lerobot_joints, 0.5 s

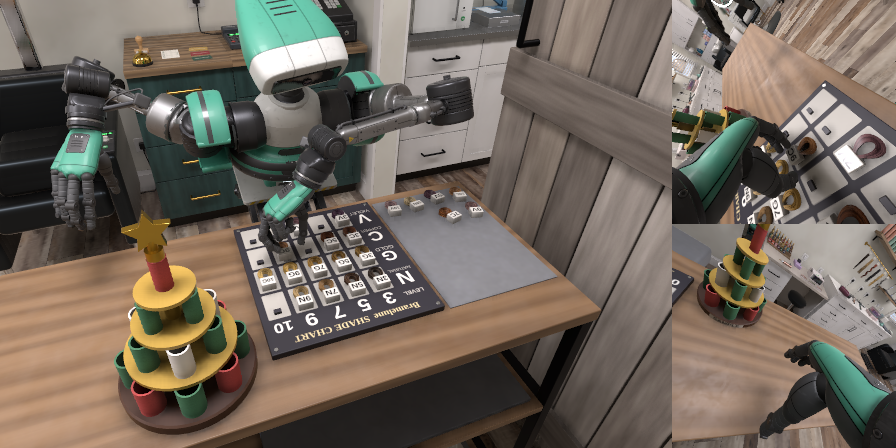R joints 79 131 -32 129 106 -73 35, 367 -437 1024, 1 -1 -100, 92 -38 1, 96, tips 15 -12 123, 21 106 124, 4 106 125, -13 107 122, -28 104 102. L joints 130 21 -96 102 110 -53 -16, 461 -110 915, 18 6 -98, 4 100 7, 35, tips 14 -22 124, 24 -72 125, 7 -72 125, -10 -42 59, -22 -41 53. Torso joints 116. Base. Camera 1183 -271 1503, -75 28 -60, 35 94 0
{"right_j1.pos": 79.4, "right_j2.pos": 130.9, "right_j3.pos": -31.9, "right_j4.pos": 128.9, "right_j5.pos": 106.1, "right_j6.pos": -72.7, "right_j7.pos": 35.3, "right_grip.pos": 100, "right_thumb_x.pos": 15.0, "right_thumb_y.pos": -12.0, "right_thumb_z.pos": 123.1, "right_index_x.pos": 21.1, "right_index_y.pos": 105.6, "right_index_z.pos": 124.2, "right_middle_x.pos": 4.0, "right_middle_y.pos": 106.3, "right_middle_z.pos": 125.3, "right_ring_x.pos": -12.5, "right_ring_y.pos": 106.7, "right_ring_z.pos": 121.6, "right_little_x.pos": -28.2, "right_little_y.pos": 104.4, "right_little_z.pos": 102.2, "left_j1.pos": 130.2, "left_j2.pos": 21.3, "left_j3.pos": -96.4, "left_j4.pos": 102.5, "left_j5.pos": 109.8, "left_j6.pos": -53.2, "left_j7.pos": -16.1, "left_grip.pos": 36, "left_thumb_x.pos": 14.4, "left_thumb_y.pos": -21.9, "left_thumb_z.pos": 124.4, "left_index_x.pos": 23.5, "left_index_y.pos": -71.7, "left_index_z.pos": 125.3, "left_middle_x.pos": 6.8, "left_middle_y.pos": -72.0, "left_middle_z.pos": 125.1, "left_ring_x.pos": -10.1, "left_ring_y.pos": -42.0, "left_ring_z.pos": 59.1, "left_little_x.pos": -22.0, "left_little_y.pos": -40.9, "left_little_z.pos": 53.2, "t1.pos": 115.9, "forward.pos": 0.0, "left.pos": 0.0, "turn_left.pos": 0.0}

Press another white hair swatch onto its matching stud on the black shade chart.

{"right_j1.pos": 79.2, "right_j2.pos": 130.8, "right_j3.pos": -31.8, "right_j4.pos": 128.8, "right_j5.pos": 106.0, "right_j6.pos": -72.7, "right_j7.pos": 35.4, "right_grip.pos": 100, "right_thumb_x.pos": 14.9, "right_thumb_y.pos": -12.0, "right_thumb_z.pos": 123.1, "right_index_x.pos": 21.1, "right_index_y.pos": 105.6, "right_index_z.pos": 124.2, "right_middle_x.pos": 3.9, "right_middle_y.pos": 106.3, "right_middle_z.pos": 125.3, "right_ring_x.pos": -12.6, "right_ring_y.pos": 106.7, "right_ring_z.pos": 121.6, "right_little_x.pos": -28.2, "right_little_y.pos": 104.3, "right_little_z.pos": 102.2, "left_j1.pos": 129.8, "left_j2.pos": 21.5, "left_j3.pos": -97.9, "left_j4.pos": 102.0, "left_j5.pos": 109.1, "left_j6.pos": -55.4, "left_j7.pos": -17.5, "left_grip.pos": 38, "left_thumb_x.pos": 14.5, "left_thumb_y.pos": -21.4, "left_thumb_z.pos": 124.4, "left_index_x.pos": 23.5, "left_index_y.pos": -72.4, "left_index_z.pos": 125.2, "left_middle_x.pos": 6.8, "left_middle_y.pos": -72.3, "left_middle_z.pos": 125.1, "left_ring_x.pos": -10.0, "left_ring_y.pos": -40.4, "left_ring_z.pos": 65.2, "left_little_x.pos": -21.5, "left_little_y.pos": -39.8, "left_little_z.pos": 57.8, "t1.pos": 115.8, "forward.pos": -0.1, "left.pos": 0.0, "turn_left.pos": 0.0}
